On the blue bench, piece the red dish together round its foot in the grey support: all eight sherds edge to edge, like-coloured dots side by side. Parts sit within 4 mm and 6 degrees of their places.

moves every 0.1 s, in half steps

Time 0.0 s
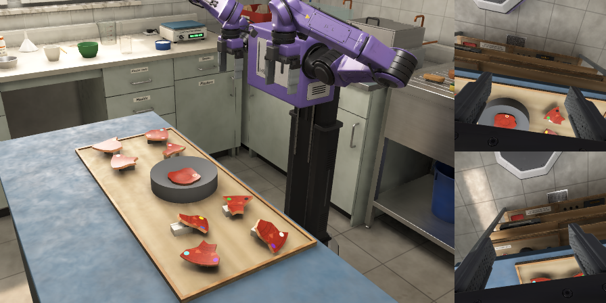C526 R504611637500600500553500415094e469545713 L539596555500600500553500415094e614577541

hold
B500500503
B500500510
B500500520
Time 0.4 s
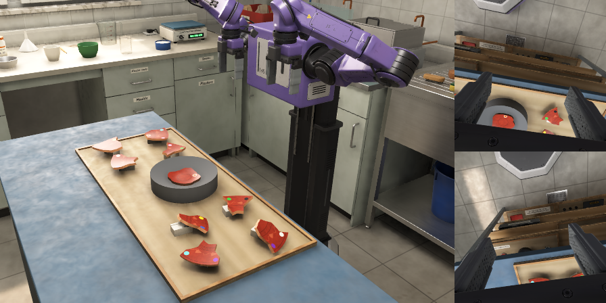C526 R504611636500600500554500416094e469545712 L541596555500600500554500416094e616577542

B500500531
B500500541
R502500498 L504500498 B500500549
B500500556
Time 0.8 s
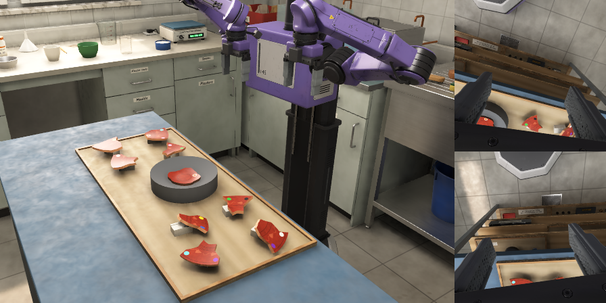C526 R509611628500600500564500424094e464545700 L556596552500600500565500424094e630577548

B500500563
B500500570
B500500574
B500500578
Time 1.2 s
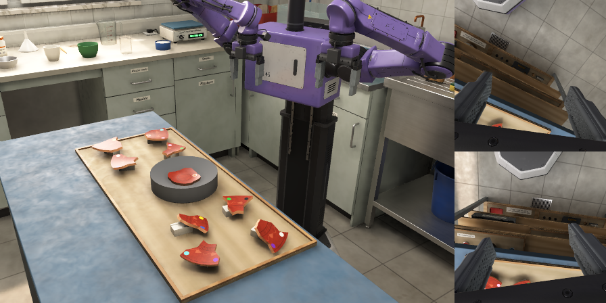C526 R519611616500600500579500439094e460545678 L582596551500600500579500439094e653577562

B500500580
B500500581
B500500581
B500500579
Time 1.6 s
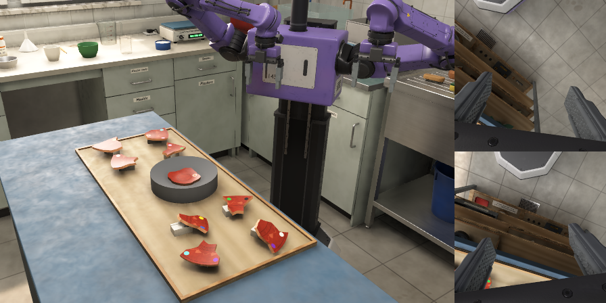C526 R533611605500600500592500460094e461545651 L610596558500600500592500460094e676577585

B500500576
B500500572
B500500567
B500500560
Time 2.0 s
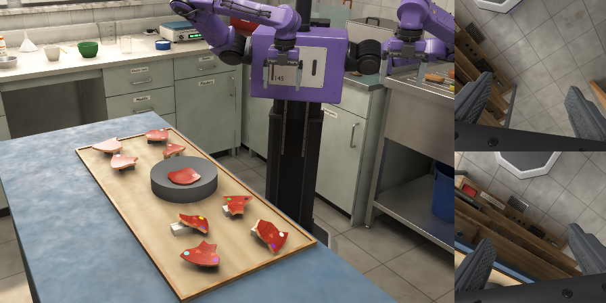C526 R548611599500600500598500480094e468545627 L632596568500600500598500480094e692577610

B500500552
B500500544
B500500535
L498500500 B500500526
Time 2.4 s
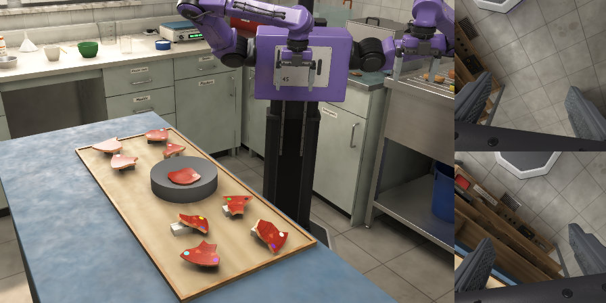C526 R556611596500600500600500492094e474545613 L644596577500600500600500493094e699577628

B500500515
R498500500 L496500498 B501500506
B508500501
B520500500
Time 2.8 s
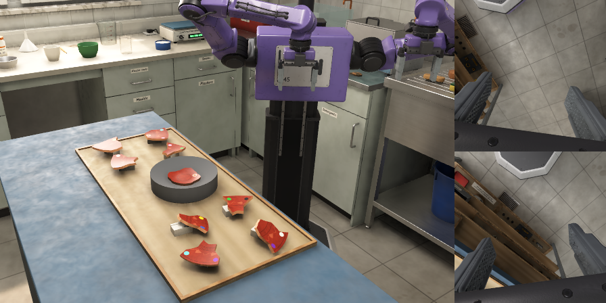C526 R558610595500600500600500494094e476545610 L645596577500600499600500494094e700577630

B533500500
B545500500
B554500500
B560500501
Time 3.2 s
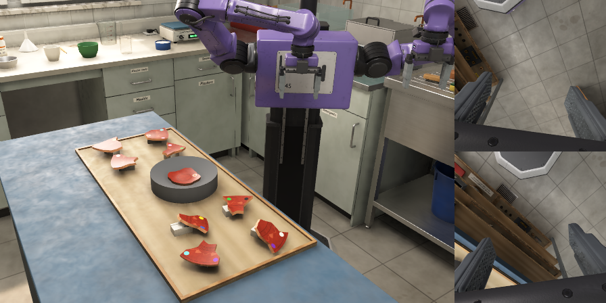C526 R557611573500600500600500494094e475545592 L644596555500600500600500495094e699577612

B562500501
B562500501
B559500501
B553500501
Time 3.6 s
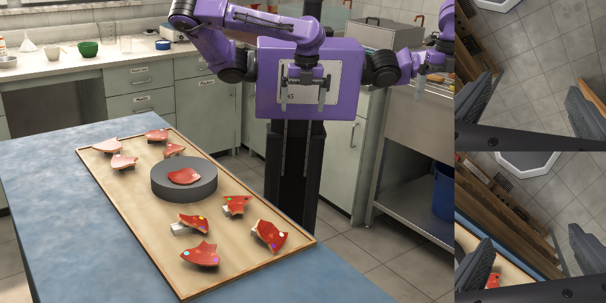C526 R555611547500600500600500495094e473545565 L643596529500600500600500495094e697576586

B544500501
B532500501
B519500501
B507500499
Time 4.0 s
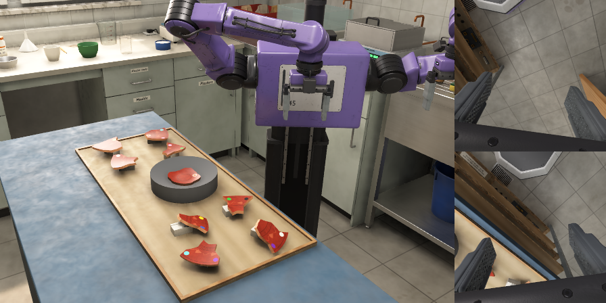C526 R555611534500600501600500495094e473545550 L642597517500600500600500495094e697576571

B501500493
R499498506 B499500483
B500500471
L496500496 B500500460
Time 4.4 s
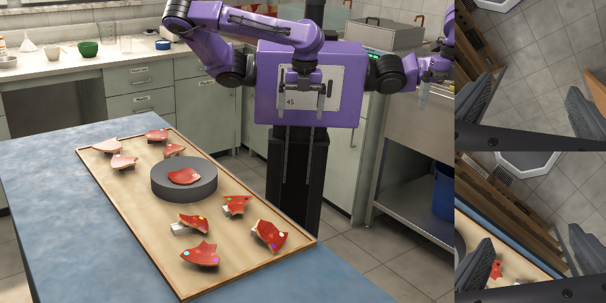C526 R551611536500600500599500489094e470545554 L637596513500600500599500489094e695577566

R496500498 B500500451
B500500443
R498498504 B500500437
L498500502 B500500431
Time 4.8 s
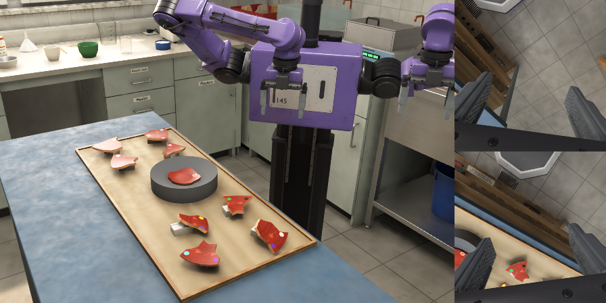C526 R538611540500600500596500472094e462545571 L619596503500600500596500472094e686576545

B500500426
B500500422
B500500420
B500500420
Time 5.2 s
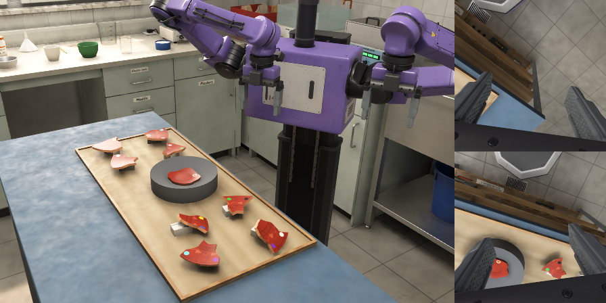C526 R523611549500600500587500450094e457545596 L593596493500600500587500450094e668576519

R500500502 B500500421
B500500424
B500500428
B500500434
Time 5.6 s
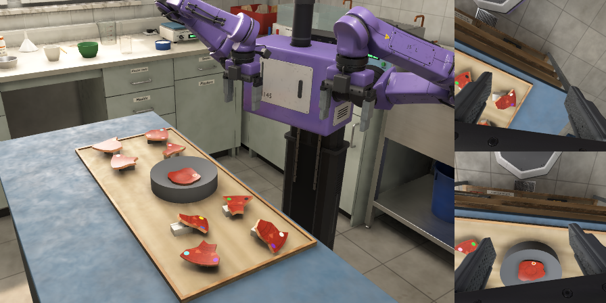C526 R511611560500600500573500432094e457545622 L567596490500600500573500432094e646576498

B500500441
B500500449
B500500458
R502500498 B500500468
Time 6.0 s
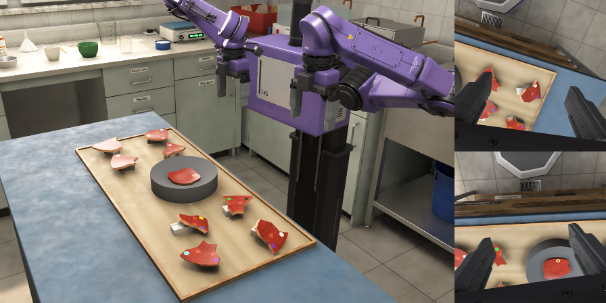C526 R505611569500600500563500422094e461545639 L550596492500600500563500422094e627576487

L502500498 B500500478
B500500489
L504500498
hold
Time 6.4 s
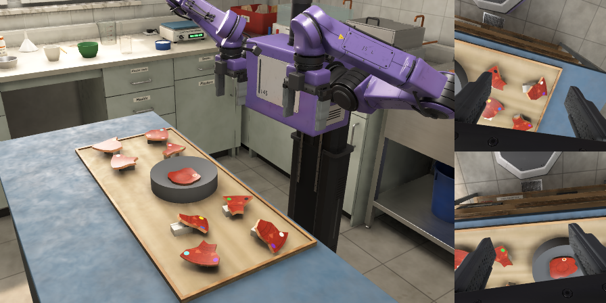C526 R504611571500600500560500420094e462545643 L546596492500600500560500420094e622576485

hold
hold
hold
R482510500500504500500 L493514487500494502500
R460520500500510500500 L487530473504484504500
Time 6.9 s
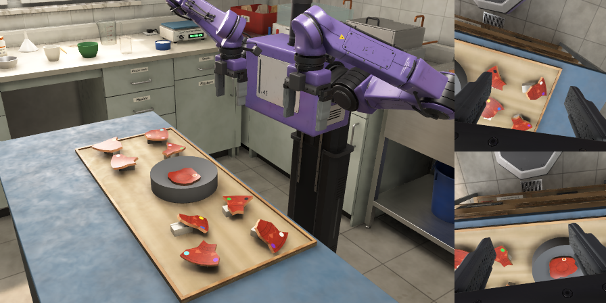C526 R503611571500600500560500420094e462546643 L546597492500600500561500421094e623577485

R436532500500526500500 L480546458507462507500
R420540500502544500500 L474552453513440511500
R409546501502560500500 L472556451517424514500
R405546501502566500500 L472556451521416514500
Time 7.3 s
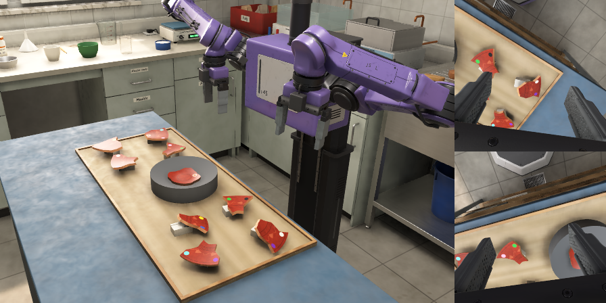C526 R490618571501600501539501408094e458550647 L542606484493600506583509444094e624582484

R403548503502568500500 L472556451525414514500
R401548503502570500500 L472554451527414513500
R401552501502570500500 L473556449529414509500
R405554501502568502500 L473556449531416507500
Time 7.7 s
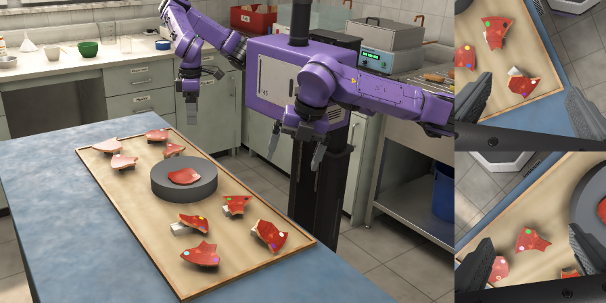C526 R472627571502600502497502400094e455555651 L537616475480597515598521497094e626588485

R415560502504566502500 L472556451536416505500
R428562501504562502500 L472556451538418504500
R450556501502548502500 L474558453542418502500
R470546499500534502500 L476560456542420500500
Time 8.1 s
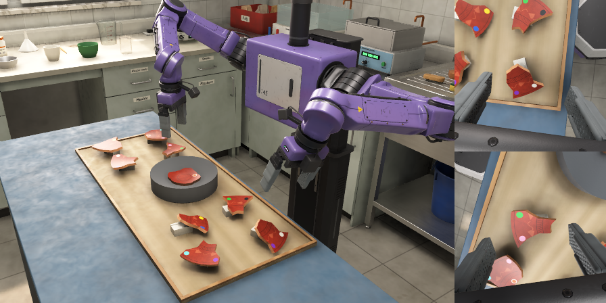C526 R459636571502600503462504407094e452560650 L533625467469592523588518544094e626590485

R488528501500518502500 L478562462544422498500
L481560470543430496500
L488552481536444497500
L493540489526460498500
